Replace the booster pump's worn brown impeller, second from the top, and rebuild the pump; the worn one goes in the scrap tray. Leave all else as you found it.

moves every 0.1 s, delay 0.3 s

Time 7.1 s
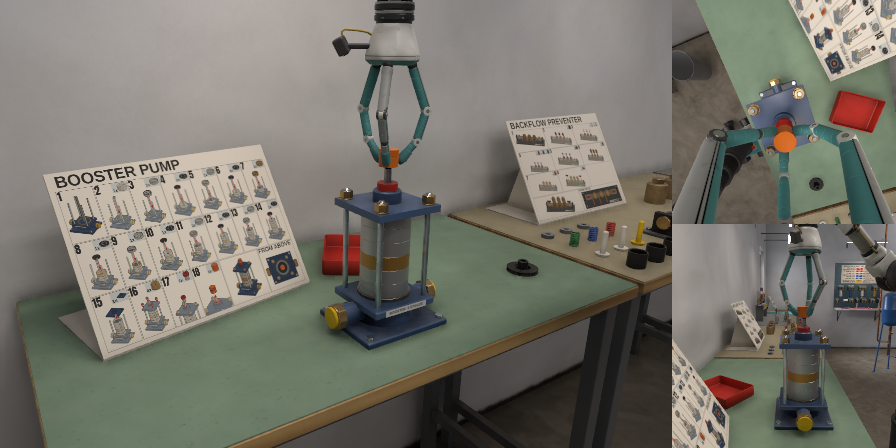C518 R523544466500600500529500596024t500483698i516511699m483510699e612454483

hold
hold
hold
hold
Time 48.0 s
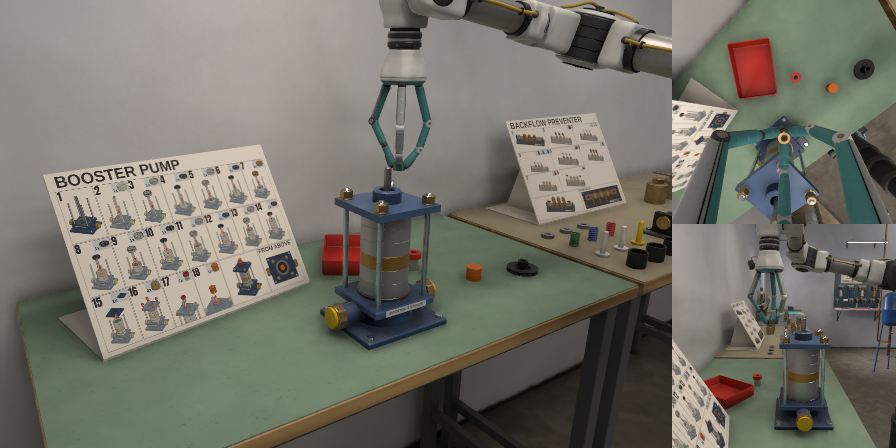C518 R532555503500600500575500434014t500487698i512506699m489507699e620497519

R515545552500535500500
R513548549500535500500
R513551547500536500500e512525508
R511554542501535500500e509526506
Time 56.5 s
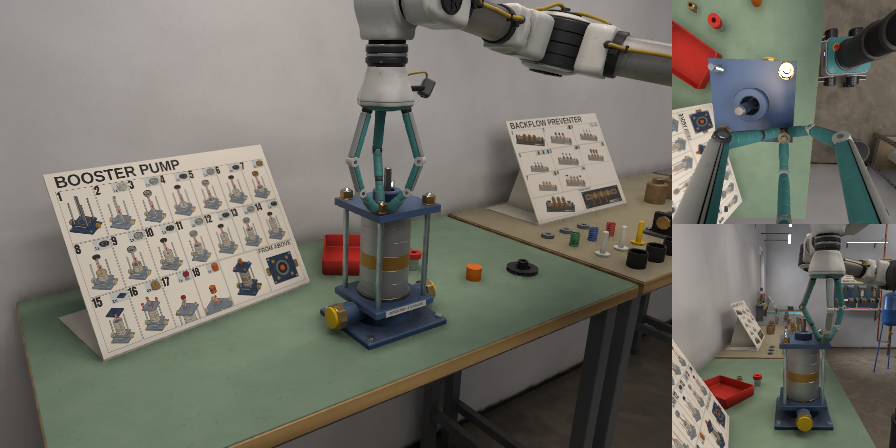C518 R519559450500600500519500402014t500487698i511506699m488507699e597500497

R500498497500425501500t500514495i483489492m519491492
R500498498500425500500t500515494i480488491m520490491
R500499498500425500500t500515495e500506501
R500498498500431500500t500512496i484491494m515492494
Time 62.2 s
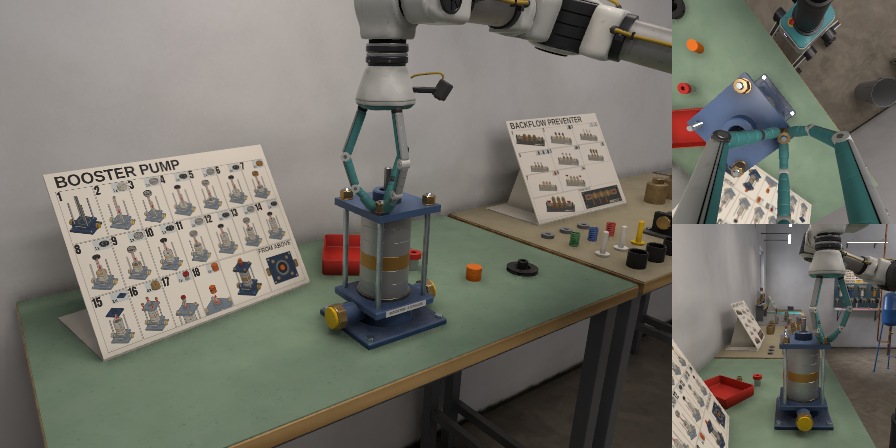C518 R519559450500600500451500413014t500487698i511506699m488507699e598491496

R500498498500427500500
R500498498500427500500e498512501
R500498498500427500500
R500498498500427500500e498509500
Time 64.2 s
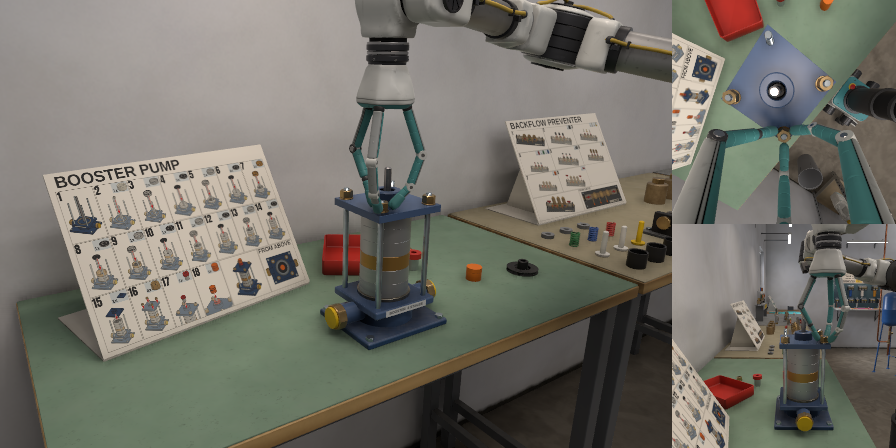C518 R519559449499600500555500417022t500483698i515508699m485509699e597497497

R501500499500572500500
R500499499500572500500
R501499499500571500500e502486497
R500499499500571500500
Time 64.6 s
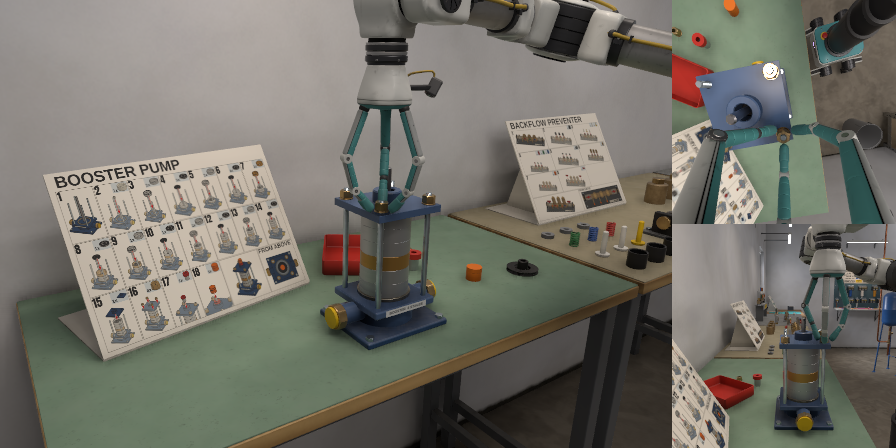C518 R519559449500600500476500403026t500481699i517510699m483510699e598493496

R500499499500571500500i500501500
R501499499500572500500e502484495
R500499499500572500500t500499500
R500499499500571500500e503481493
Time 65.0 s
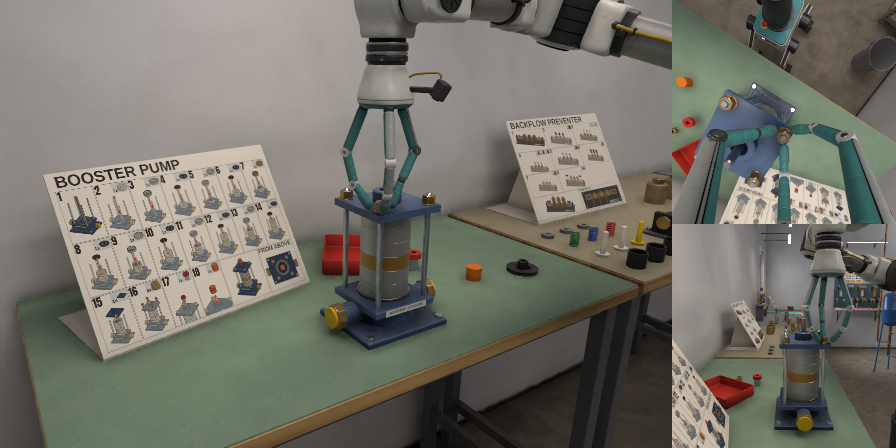C518 R519559449500600500412500452026t500481699i517509700m483510699e599489496

R500499499500571500500
R500499499500571500500
R501499499500572500500e503481491
R501499499500572500500
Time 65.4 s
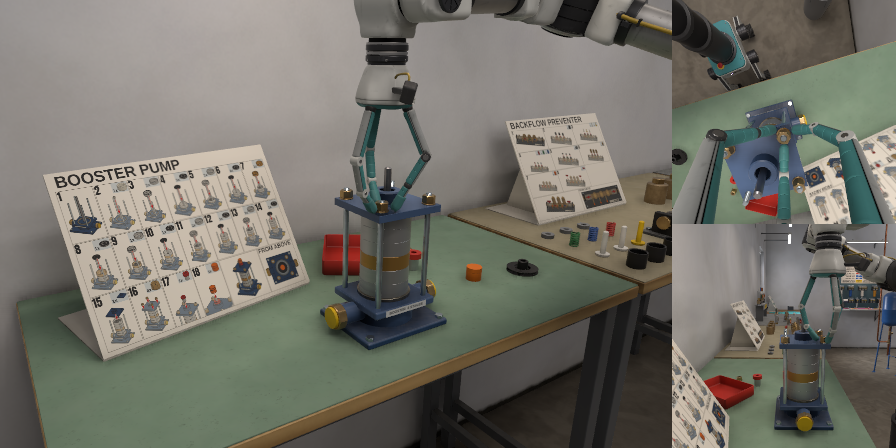C518 R519559449500600500406500533027t500480699i517510700m483510699e600483494

R501499499500571500500e503478487
R500499498500563500500t500504500i495497500m504498500
R500499499500550500500
R500499498500533500500t500504500m504498500
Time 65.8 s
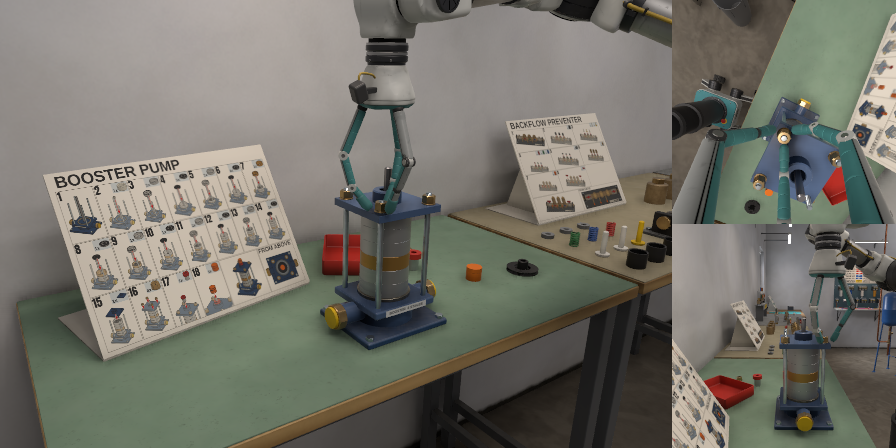C518 R519559449500600500461500592027t500480699i517510700m483510699e601476491

Rt500504500i497498499m503498500
Rt500501500i497498499m502498499
Rt500505498i490494496m509494497
Rt500511495i482489492m517490492
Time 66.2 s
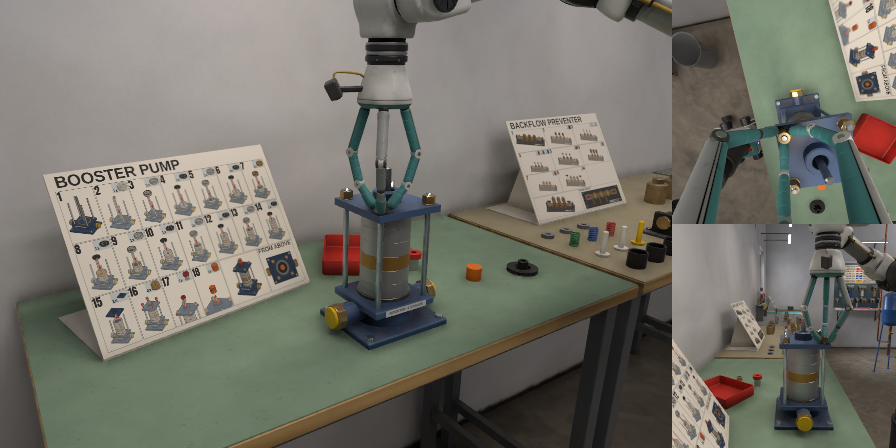C518 R519559449500600500515500599019t500484699i513508700m487508699e602471487

Rt500515494i477487489m522487490
R501499499500498500500
R501498499500485500500
R501498499500468500500e498510507
R500498498500450500500
R500498498500438500500e497519511
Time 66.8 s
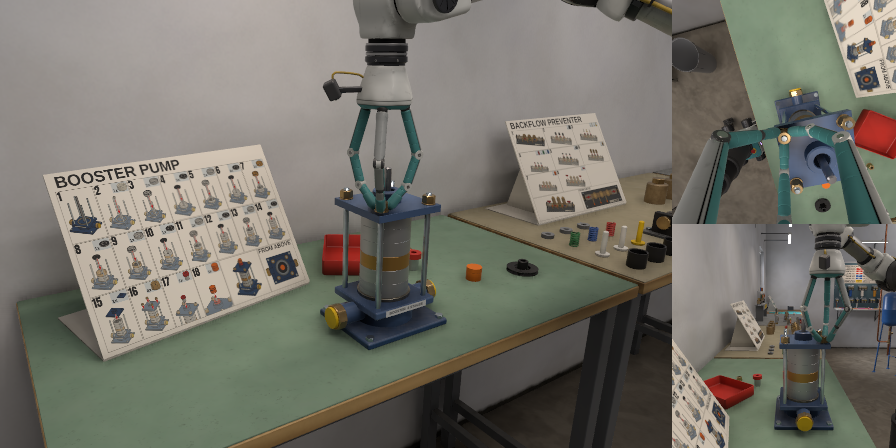C518 R519559449500600500518500598014t500487698i512506699m488507699e602471487

R500498498500431500500
R501498499500428500500e497521511
R501498499500427500500
R500498499500427500500e498520509
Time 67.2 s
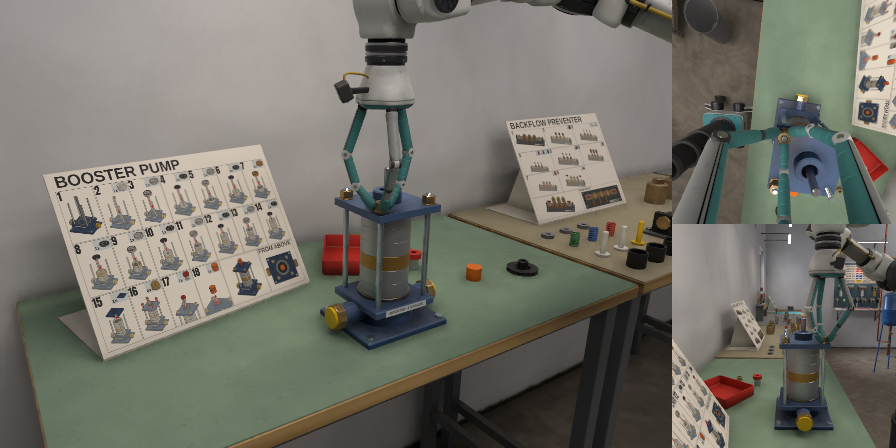C518 R519559449500600500470500595014t500487698i511507699m488507699e601475490

R500498499500427500500
R500498499500427500500i479487491m522490491e497518506
R500498499500427500500
R500498499500427500500e497516504
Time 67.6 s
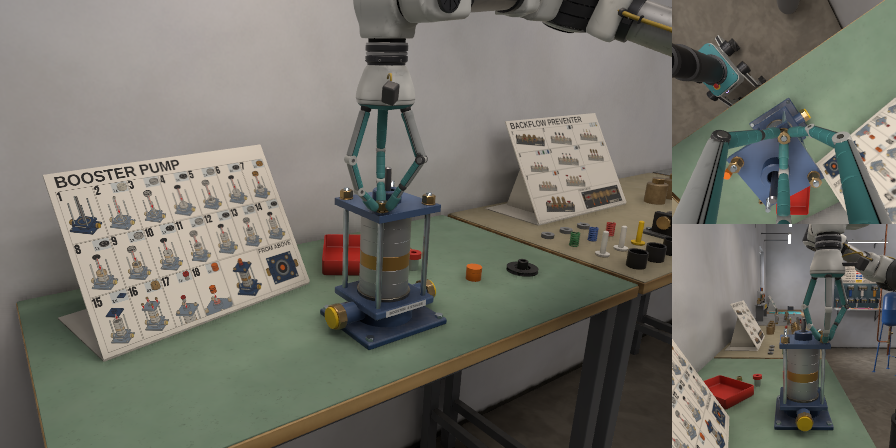C518 R519559449500600500409500541014t500487698i511507699m488506699e600482493

R500498499500427500500
R500498498500427500500e498514503
R500498498500427500500
R500498498500427500500
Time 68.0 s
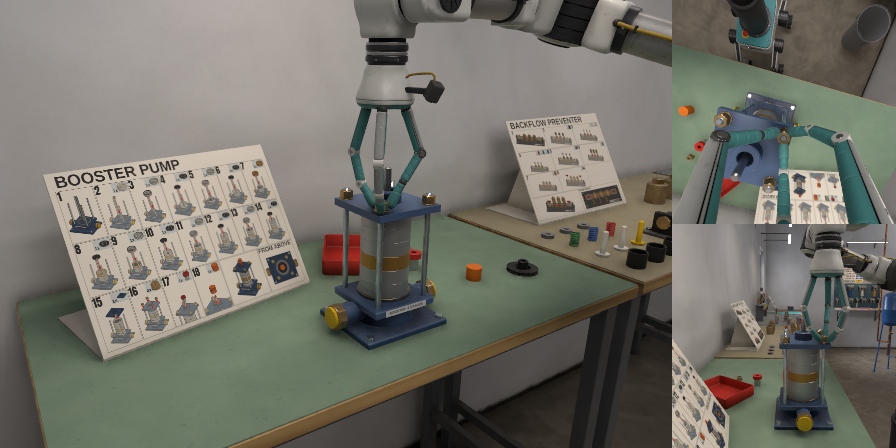C518 R519559450500600500409500459014t500487698i511506699m488506699e599488495

R500498498500427500500e497512502
R500498498500427500500
R500498498500427500500
R500499498500427500500e498512501
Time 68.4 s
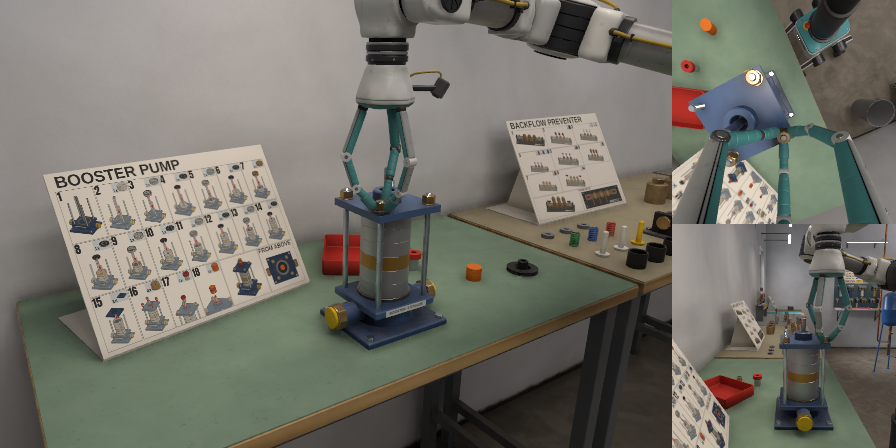C518 R519559450500600500471500404014t500487698i511506699m488506699e598493497

R500498498500427500500
R500498498500427501500
R500498498500427501500e499508501
R500498498500427501500
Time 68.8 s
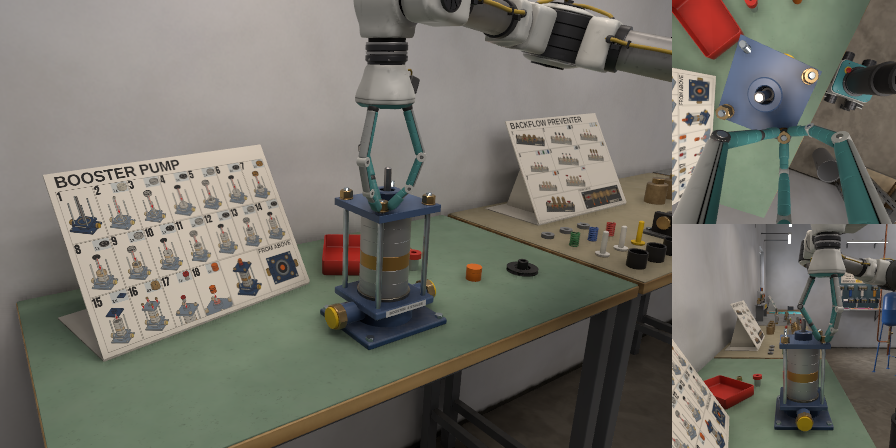C518 R519559450500600500552500415014t500487698i512506699m489507699e597497497

R500498498500427500500
R500498498501433500500t500510497i483491493m516492494
R500498498500463500500t500503499i494497498m506497498
R500498498500500500500t500499500i501500500m499500500e501497500
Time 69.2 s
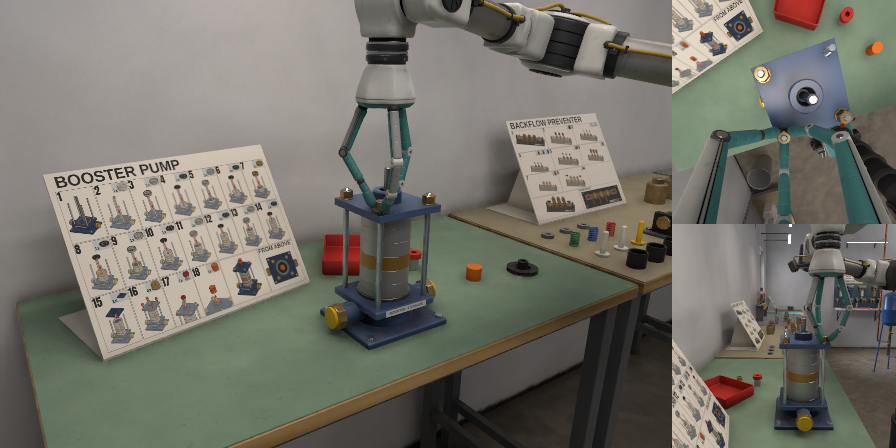C518 R519558450500600500599500483014t500487698i512506699m489507699e597500497

R500499498500535500500t500499500i501500500m499501500
R500499498500556500500t500498500i501501500m499501500
R501500498500566500500t500498500i501501500m498501500
R501500499500570500500t500498500e501492500
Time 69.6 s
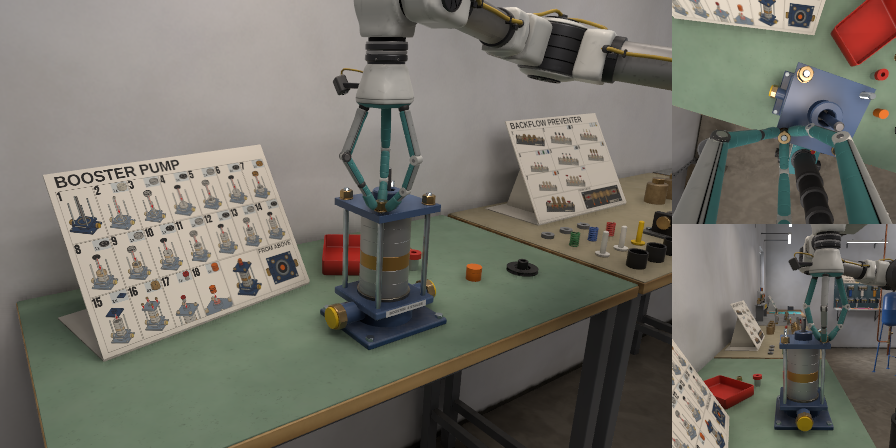C518 R519558450500600500594500533016t500486698i513507699m488508699e596502497

R501499499501571500500i499501499
R500499499501572500500
R500499499500572500500i502502500m499500500
R500499499500572500500t500499501m498501500e501488498
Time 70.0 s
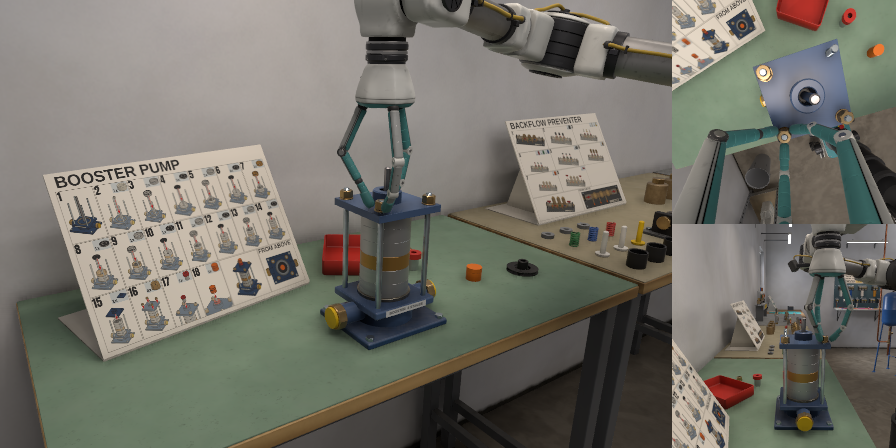C518 R519558449500600499594500465022t500483698i516508700m486509699e597500497

R500499499500571500500t500498501
R500499499500571500500
R500499499500571500500e502489498
R501499499500572500500t500499500
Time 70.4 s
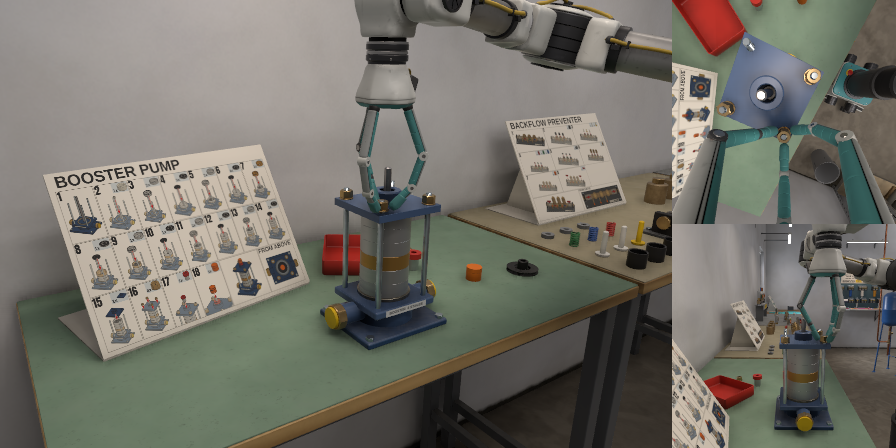C518 R519558449500600500537500407024t500483698i516509699m484509699e597497497

R501499499500572500500e503484497
R501499499500572500500
R500499499500571500500
R500500499500571500500e502487496
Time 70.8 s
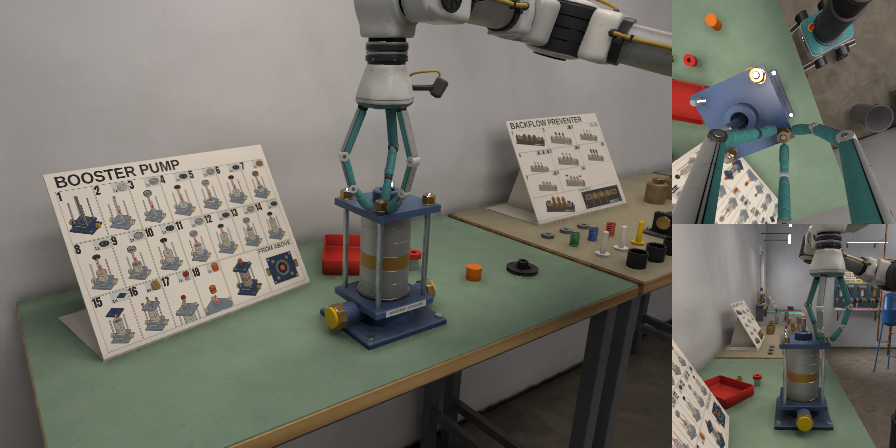C518 R519558449500600500457500410026t500481699i517509699m483510699e598492496

R500499499500571500500
R500498499500571500500e504483495
R501499498500571500500
R500499499500572500500e504483494
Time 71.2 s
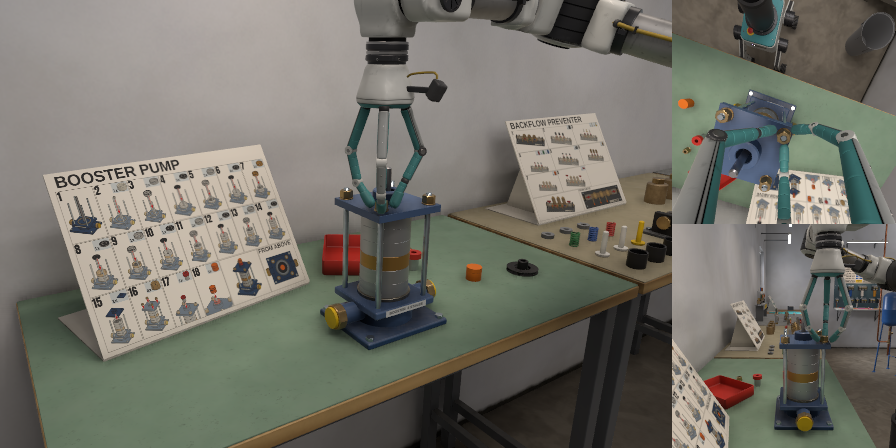C518 R519559449500600500404500472026t500480699i517509699m483510699e599487495

R500499499500572500500
R500499499500572500500e504480491
R500499498500571500500
R500499499500569500500t500502500i498499500m502499500
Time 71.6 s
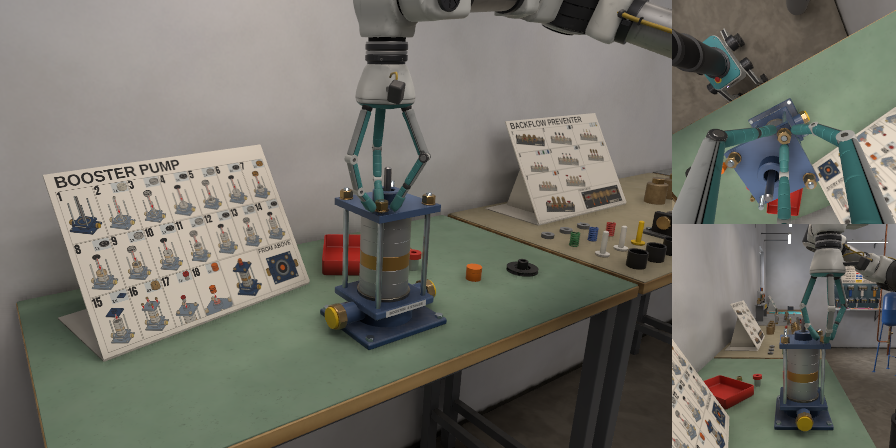C518 R519558449500600500414500552026t500480699i517509699m483510699e600481493

R501499499500557500500t500504500i496498500m504497500e503483490
R501499499501542500500i496498500
R501499499501524500500t500504500i496498500m504498500
Rt500499500i499500500m501500500
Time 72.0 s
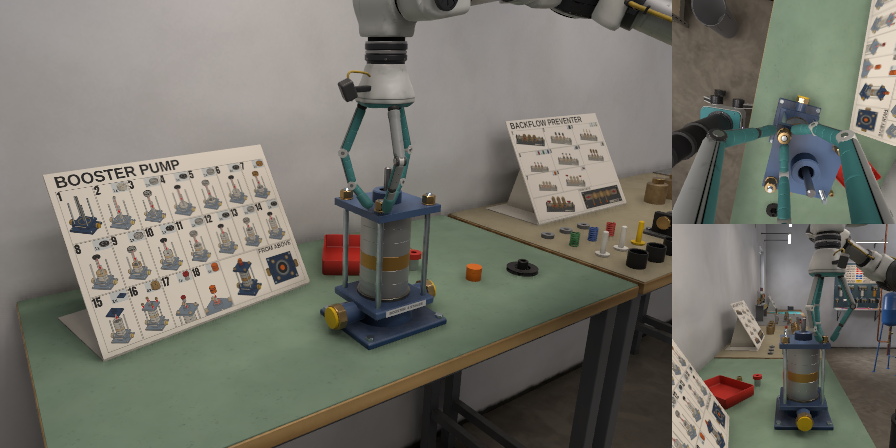C518 R519558449500600500480500598026t500481699i517509699m483510699e601475490

Rt500503499i493496498m506496498
Rt500510496i485492494m514491494
Rt500517494i478487490m522487490
R500499498
